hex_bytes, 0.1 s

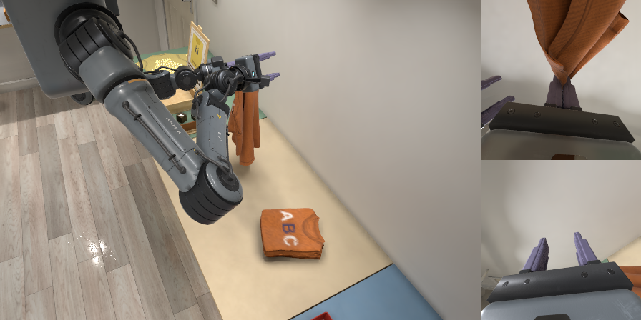R 116 487 883, 70 9 71, 27 88 -38, 50. L 43 559 1002, 95 -9 30, -30 0 95, 7. Base. Camera 1861, 3 71 70, 100 -5 0

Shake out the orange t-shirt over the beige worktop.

7E28757E780E7FE8C06E67EA856807800800800EF2800800800
